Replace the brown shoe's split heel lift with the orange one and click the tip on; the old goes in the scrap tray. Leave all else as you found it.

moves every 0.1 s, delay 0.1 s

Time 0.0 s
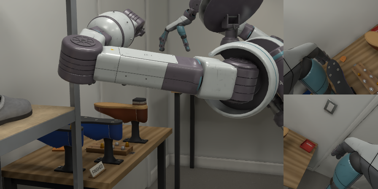C510 R542537823501600500410501544119t521486652i530630654m506630655e662539794 L463558685500600500590500456119t522514652i530370654m506370654e453526566

hold
B499498503
B496493512
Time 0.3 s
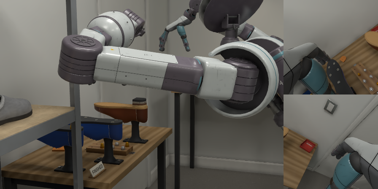C510 R542537823501600500410501544119t521486652i530630654m506630655e662539794 L463558685500600500590500456119t522514652i530370654m506370654e453526566

B493485525
B489477538
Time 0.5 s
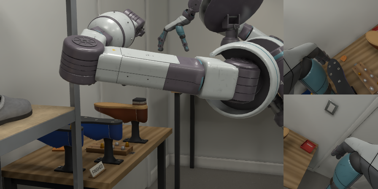C510 R539537822501600500409501543119t521486652i530630654m506630655e661539795 L463559683500600500591500458119t522514652i530370654m506370654e454526565

B486470548
B484466556
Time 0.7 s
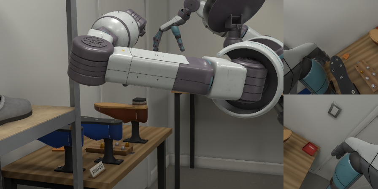C510 R533537821501600500407501537119t521486652i530630654m506630655e656539800 L465558678500600500593500463119t522514652i530370654m506370654e461526560

B484463560
B484463560
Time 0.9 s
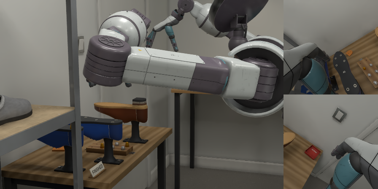C510 R524537819501600500405501530119t521486652i530630654m506630655e649539808 L468558671500600500596500471119t522514652i530370654m506370654e472526553

B485465557
B486469552
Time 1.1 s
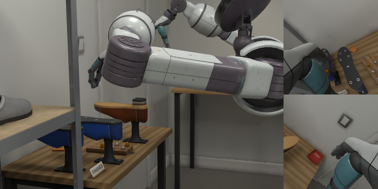C510 R514537816501600500402501522119t521486652i530630654m506630655e640539815 L470558664500600500598500479119t522514652i530370654m506370654e485526547

B488474544
B491481532
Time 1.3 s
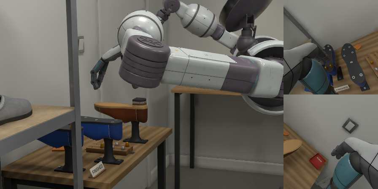C510 R506537813501600500401501515119t521486652i530630654m506630655e631539821 L473558658500600500599500486119t522514652i530370654m506370654e497526542

B494489519
hold
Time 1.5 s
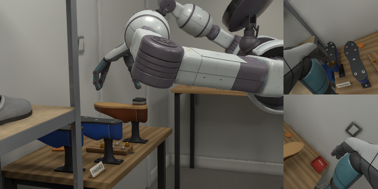C510 R502537811501600500401501511119t521486652i530630654m506630655e625539825 L476558655500600500599500490119t522514652i530370654m506370654e506526539

hold
hold
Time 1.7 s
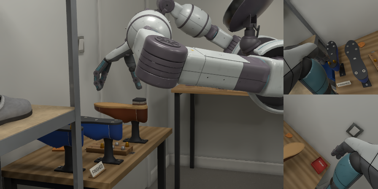C510 R501537811501600500400501510119t521486652i530630654m506630655e623539826 L476558654500600500600500491119t522514652i530370654m506370654e508526538

hold
hold
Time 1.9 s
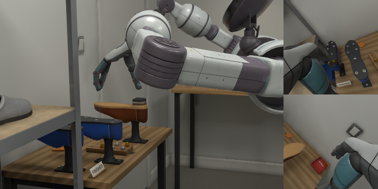C510 R501537810501600500401501510119t521486652i530630654m506630655e623539826 L476558653500600500600500490119t522514652i530370654m506370654e508526538

hold
R501503498500497501500t500502501i500498501m500497500 L502501508500501500500t500498501i500502501m500503500
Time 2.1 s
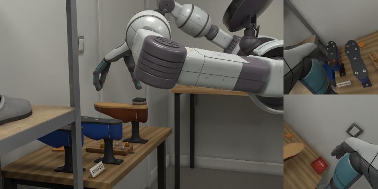C510 R501537810501600500401501510119t521486652i530630654m506630655e623539826 L476558654500600500600500490119t522514652i530370654m506370654e508526538

R502507495500493501500t500506501i500494501m500494500 L505503518t500494501i500506501m500506500
R504512493500489501500t500509501i500491501m500491500 L508505532500502500500t500491501i500509501m500509500
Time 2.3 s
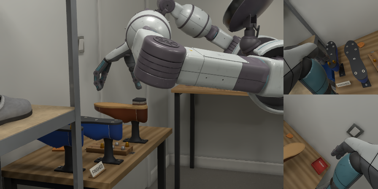C510 R501537809500600500400500507119t521488652i530628654m506629654e623540826 L476559655500600500599500490119t522512652i530372654m506372654e507526539

R505516492500486500500t500510501i500490500m500490500 L510507542500503500500t500490501i500510500m500510500e482495537
R506520490500483500500t500510500i500491500m500489500 L513508551500504500500t500490500i500509500m500511500e480494543
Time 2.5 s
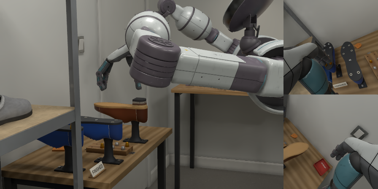C510 R502540808499600500400499499107t522494653i530621655m506622654e623544826 L478560662500600500599500489107t522506653i530379655m506378654e504526544

R506521489500480500500t500510500i500491500m500489500 L514508555500505500500t500490500i500509500m500511500
R507521488500479500500t500510500i500490500m500489500 L515509556500505500500t500490500i500510500m500511500
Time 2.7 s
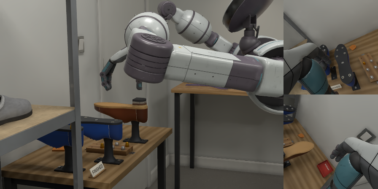C510 R503544806499600500401500487094t522501653i530615655m506615654e623549826 L480561673500600500599500486094t522499653i530385655m506385654e500525553

R507521487500480499500t500510500i500490500m500490500 L514509556501505500500t500490500i500510500m500510500e483500552
R507522487499480499500t500513500m500496500 L515509556501505500500t500487500m500504500e486499552
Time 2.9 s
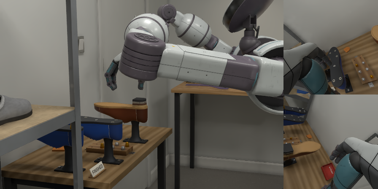C510 R505548804499600501404500472081t522507653i530608655m506608654e623554826 L483563684500600499598500482081t522493653i530392655m506392654e496524564

R506521487499480500500t500499500i500501500 L515508556501505500500t500501500i500499500e489498554
R507523487499480500500t500498500i500499500m500498500 L515511556500504500500t500502500i500501500m500502500e491500557
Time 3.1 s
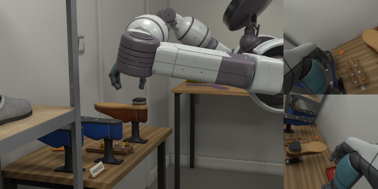C510 R506552801500600501409500459070t522514653i530604655m506605654e623557825 L486565695500600500598500479070t522486653i530396655m506395654e493524574

R506520488500480500500t500505500i500495500 L514508557500504501500t500495500i500505500e493500554
R507520488500480500500t501525497i500484499m500492499 L514508557501505501500t501474497i500516499m500508499e496501554
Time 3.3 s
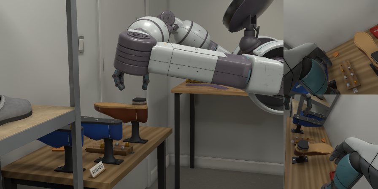C510 R507557798499600500415500447074t521511654i530605655m506605654e622561825 L489567706500600499597499476073t522489654i530395655m506396654e491524585

R507521487500480500500t500500499i500500499m500499500 L515508556501505500500t499500500i500500499m500501500e498503552
R507521487500480500500t500492500i500505500 L515509556501504500500t499508500i500495500e501501553
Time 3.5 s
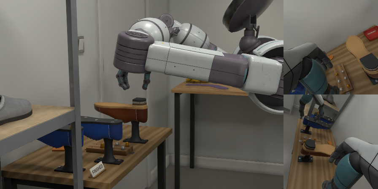C510 R509561796499600501424500435052t522526652i530595654m506600654e622563825 L491568718500600499596500473051t522474653i530405654m506400654e490524597

R506521487500480499500 L515508555501504500500
R507522488499480499500 L513509551501504500500t500505500
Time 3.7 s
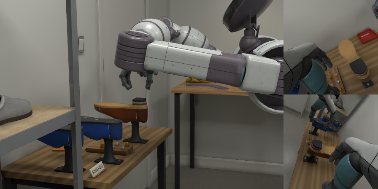C510 R510565793499600501434500425067t522515653i530602654m506602654e622565825 L494570729500600499595500470066t521484653i530398654m506398654e491524608

R507521488499480499500 L511507544501504500500m500499500e506501540
R506519488499482500500 L508506532e507490528
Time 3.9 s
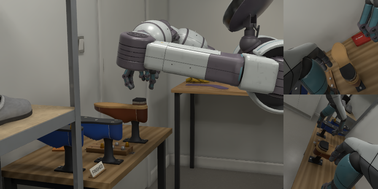C510 R512569791500600500445500417070t522513653i530603655m506603654e622565825 L497571739500600499595499467069t521487653i530397655m506397654e491525618

R505516489500484500500 L506503522501502501500e507483517
R505512492500488500500 L503501510e505484507
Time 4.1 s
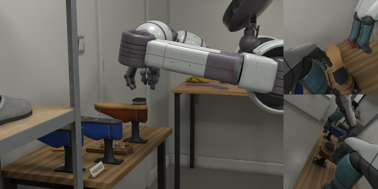C510 R513573789500600500456500410070t522513653i530603655m506603654e621565825 L498573746500600499594499466070t521487653i530397655m506397654e493523625

R503509494500492500500 Le502494502
R501504497500496500500
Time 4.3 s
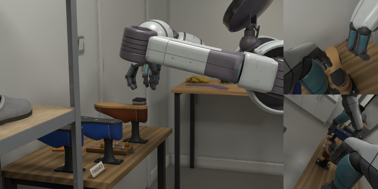C510 R514575787499600500463500407070t522513653i530603655m506603654e621564825 L499573748500600499594500465070t521487653i530397655m506397654e494520627

hold
hold
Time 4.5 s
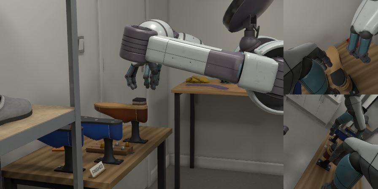C510 R514576786499600500465500406070t522513653i530603655m506603654e621564825 L499573747500600500594500465070t521487653i530397655m506397654e494520627

hold
L497503502
L494507505t500499500i500501500m500501500
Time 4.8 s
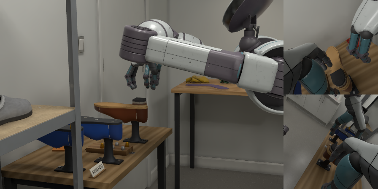C510 R514576787500600500465500406070t522513653i530603655m506603654e621564825 L499573747500600500594500465070t521487653i530397655m506397654e494520627

L491515507
L491520508
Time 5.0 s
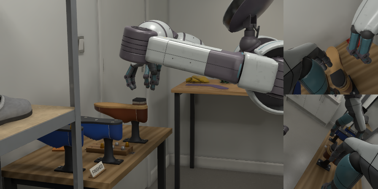C510 R514576787499600500465500406070t522513653i530603655m506603654e621564825 L498574748500600500594500465070t521487653i530397655m506397654e494521627

L494523506
L497522503e499510504
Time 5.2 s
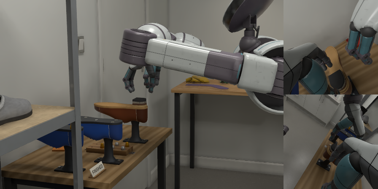C510 R514576787500600500465500406070t522513653i530603655m506603654e621564825 L496578750500600500594500465069t521487653i530398655m506397654e494523628

L500518501e498508501
L501513500e498504501
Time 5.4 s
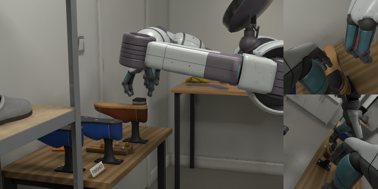C510 R514576787500600500465500406070t522513653i530603655m506603654e621564825 L495582751500600500594500465069t521487653i530398655m506397654e493526629

L501508500
hold
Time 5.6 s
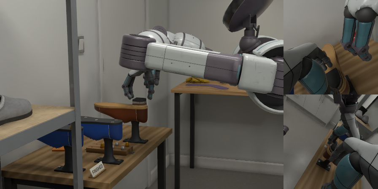C510 R514576787500600500465500406070t522513653i530603655m506603654e621564825 L495585751500600500594500465069t521487653i530398655m506397654e493527629

hold
hold
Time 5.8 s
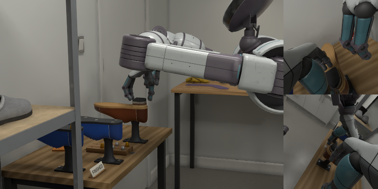C510 R514576787500600500465500406070t522513653i530603655m506603654e621564825 L495586751500600500594500465069t521487653i530398655m506397654e493527629

L499502499500499500500t500497500i500503500m500503500
L499504499t500495500i500505500m500505500
Li500505500m500505500
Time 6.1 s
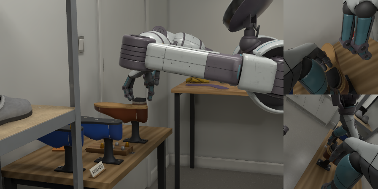C510 R514576787500600500465500406070t522513653i530603655m506603654e621564825 L495586750500600500594500466066t521485653i530399655m506399654e493527629

Lt500496500i500505500m500505500
Lt500496500i500505500m500505500
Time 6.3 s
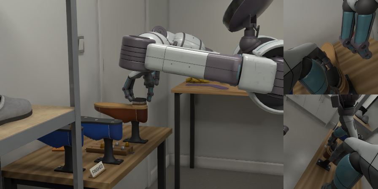C510 R514576787500600500465500406070t522513653i530603655m506603654e621564825 L495587750500600500594500466059t521482653i530403655m506402654e493527629

Lt500496500i500505500m500505500
Lt500496500i500505500m500505500
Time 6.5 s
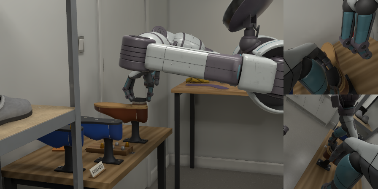C510 R514576787500600500465500406070t522513653i530603655m506603654e621564825 L495587750500600500594500466054t521480653i530406655m506406654e493527629

Lt501492499i500506499m500503499
Lt502471494i500519496m500509497
Lt504452485i500531491m500515495
Lt505447480i500535489m500518494
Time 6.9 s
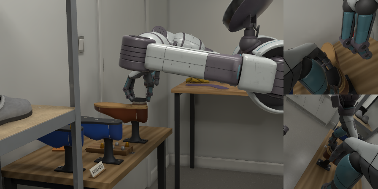C510 R514576787500600500465500406070t522513653i530603655m506603654e621564825 L495587750500600500594500466049t522478653i530408655m506407654e493527629

Lt505446479i499537488m501520494
Lm501521494
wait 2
